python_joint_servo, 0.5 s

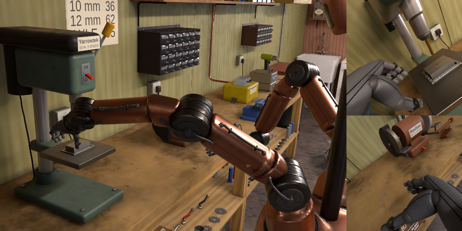R joints -14 40 -12 127 -11 -44 80, 541 -44 1007, 45 81 -38, 77 -57 -29, 81, tips 13 -10 103, 18 89 104, 3 90 105, -11 90 102. L joints 47 33 15 57 20 38 -34, 584 549 1169, 35 -24 -91, -90 -35 -26, 54, tips 13 -6 105, 18 -72 106, 3 -72 105, -11 -73 103. Torso joints 152. Camera -475 983 1605, 74 -60 -30, -62 -78 3
right.servo_j([-0.244, 0.697, -0.217, 2.209, -0.200, -0.762, 1.401])
right.gripper.move(0.081)
right.move_thumb(0.013, -0.010, 0.103)
right.move_index(0.018, 0.089, 0.104)
right.move_middle(0.003, 0.090, 0.105)
right.move_ring(-0.011, 0.090, 0.102)
left.servo_j([0.813, 0.574, 0.257, 0.995, 0.353, 0.657, -0.585])
left.gripper.move(0.054)
left.move_thumb(0.013, -0.006, 0.105)
left.move_index(0.018, -0.072, 0.106)
left.move_middle(0.003, -0.072, 0.105)
left.move_ring(-0.011, -0.073, 0.103)
torso.move(0.152)

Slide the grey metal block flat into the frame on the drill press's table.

finish()
